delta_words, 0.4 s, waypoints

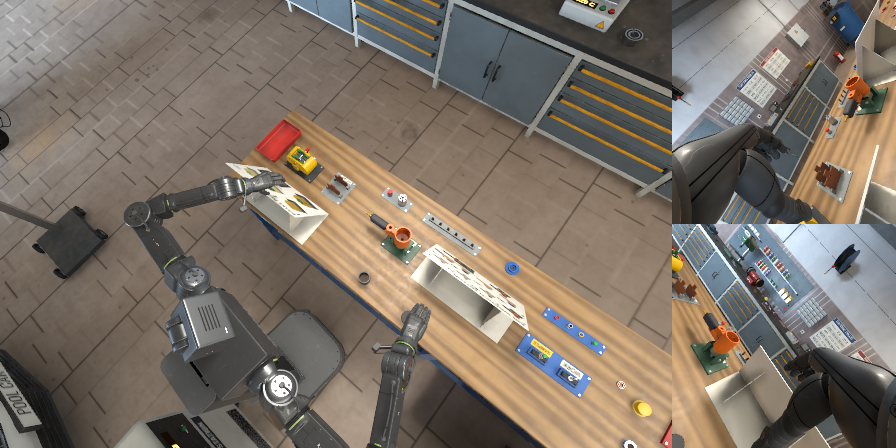R 112 1187 112, 24 94 24, 37 -32 87, 81, tips 13 -10 103, 18 89 104, 3 90 105, -11 90 102, -24 88 86. L -370 1187 608, 25 94 24, -89 32 -34, 64, tips 13 -1 104, 18 -77 105, 3 -77 106, -10 -78 102, -23 -79 90. Base. Camera 1548, -11 93 35, 99 12 0

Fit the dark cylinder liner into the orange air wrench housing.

R right 0 tipaway 0t500500500 L right 0 open 15t500509499i502492500m501491500r501540478l504533497
